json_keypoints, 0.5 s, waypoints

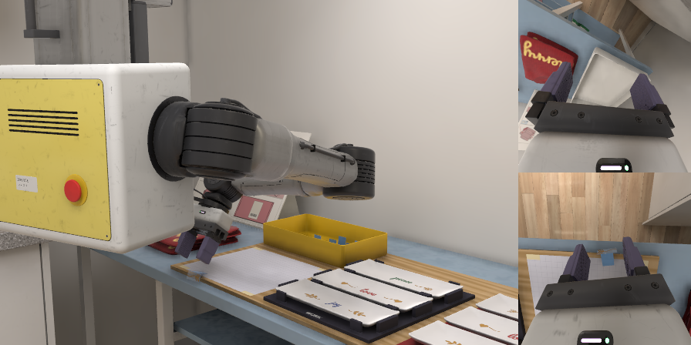R 337 56 61, -58 9 -81, 12 99 3, 54. L 407 449 236, 0 0 -100, 0 100 0, 94. Base. Camera -752 -802 475, 83 53 -17, 53 -85 -1
{"right": {"points": [406.7, 44.6, 158.5, 332.5, 19.1, 60.5, 341.6, 92.5, 62.4]}, "left": {"points": [407.4, 449.3, 355.9, 407.3, 506.3, 235.9, 407.4, 392.3, 235.9]}, "base": [0.0, 0.0, 0.000]}

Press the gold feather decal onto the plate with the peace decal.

{"right": {"points": [411.4, 45.1, 120.6, 327.1, 20.2, 30.9, 337.0, 93.5, 31.7]}, "left": {"points": [407.1, 449.3, 355.6, 407.0, 506.3, 235.6, 407.1, 392.3, 235.6]}, "base": [0.0, 0.1, 0.000]}
